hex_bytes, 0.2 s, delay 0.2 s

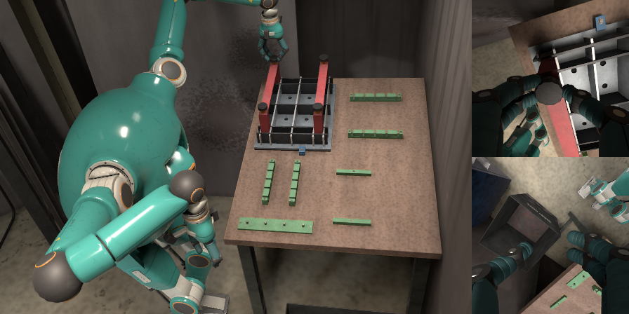R -211 1008 722, 0 100 0, -53 0 85, 39, tips 0 -29 146, 12 27 147, -12 27 147. L -17 1096 1632, 0 100 -1, 88 0 -48, 23, tips 0 21 145, 12 -18 146, -12 -20 146. Base. Camera 1267, -10 69 71, 99 14 0

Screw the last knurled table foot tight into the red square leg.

800800800800800800AFE8008008008008008008008008007F07FC8017FE817CF5EEE800800800800800800800800800800800800
